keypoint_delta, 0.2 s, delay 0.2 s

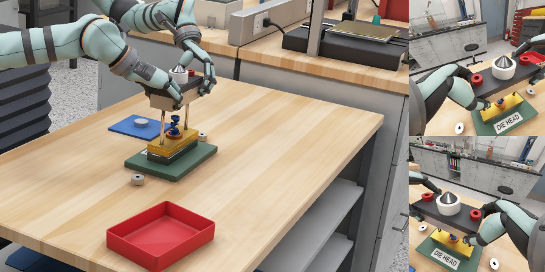R -48 458 1314, 26 82 51, 89 0 -45, 47, tips 12 9 105, 19 69 105, 3 70 105. L 2 459 1413, -26 82 -51, -89 0 45, 47, tips 11 -9 105, 16 -69 105, 2 -69 105. Base. Camera 619, 3 38 93, 100 -8 0

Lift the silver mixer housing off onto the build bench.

R499483499513499493487499507t507546482i499469491m500484496 L500482502513500493487499507t506455483i501531491m501518495 B500500500
